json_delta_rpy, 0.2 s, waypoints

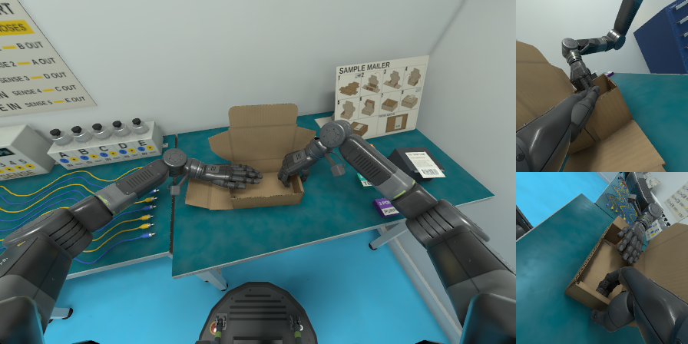R 484 -124 38, 4 -11 -99, -5 99 -11, 27, tips 15 24 125, 24 66 125, 6 67 125, -10 41 56, -22 40 56. L 461 77 9, -12 -47 -88, -7 88 -46, 28, tips 49 -106 74, 27 -144 97, 4 -154 102, -18 -145 98, -40 -122 86. Base. Head 0 47. Camera 112 2 571, 62 0 -79, 0 -100 0

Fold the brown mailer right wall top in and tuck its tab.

{"right": {"position": {"x": -2.2, "y": -3.4, "z": -13.0}, "rotation": {"roll": 0.0, "pitch": 1.7, "yaw": -0.3}, "grip": 0.27, "thumb": {"thumb_x": -0.2, "thumb_y": 2.2, "thumb_z": 0.2}, "index": {"index_x": 0.0, "index_y": 0.2, "index_z": 0.0}, "middle": {"middle_x": 0.0, "middle_y": -0.1, "middle_z": -0.4}, "ring": {"ring_x": 0.0, "ring_y": 1.0, "ring_z": 15.0}, "little": {"little_x": 0.6, "little_y": -1.1, "little_z": 2.3}}, "left": {"position": {"x": -1.5, "y": -0.5, "z": -5.6}, "rotation": {"roll": 0.1, "pitch": 0.4, "yaw": 0.0}, "thumb": {"thumb_x": 0.0, "thumb_y": 0.1, "thumb_z": 0.5}, "index": {"index_x": 0.0, "index_y": 0.0, "index_z": -0.5}, "middle": {"middle_x": 0.1, "middle_y": 0.6, "middle_z": 0.7}, "ring": {"ring_x": 0.0, "ring_y": -0.3, "ring_z": -0.3}, "little": {"little_x": -1.0, "little_y": -1.0, "little_z": -1.8}}, "base": {"forward": 0.0, "left": -0.1, "turn_left": 0.0}}
